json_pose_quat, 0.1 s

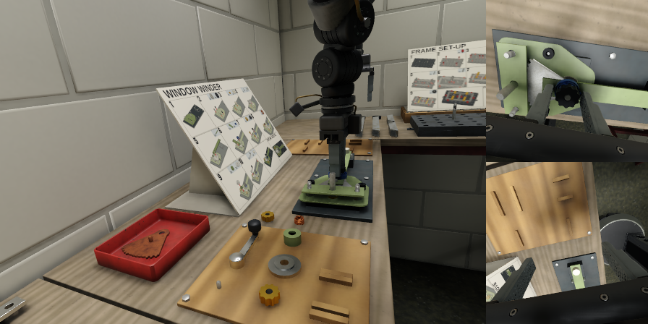R 484 -323 1033, 0 0 -100, -98 -20 0, 100. L 421 -19 919, 0 0 -100, 11 -99 0, 42. Base. Camera 236 549 1126, 59 -75 -29, -80 -59 -11
{"right": {"position": [0.484, -0.323, 1.033], "rotation": [0.001, -0.776, 0.631, 0.001], "gripper": 0.100}, "left": {"position": [0.421, -0.019, 0.919], "rotation": [0.001, -0.998, -0.056, 0.001], "gripper": 0.042}, "base": [0.000, 0.000, 0.000]}

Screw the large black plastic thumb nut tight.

{"left": {"rotation": [0.001, -0.997, -0.074, 0.001]}}
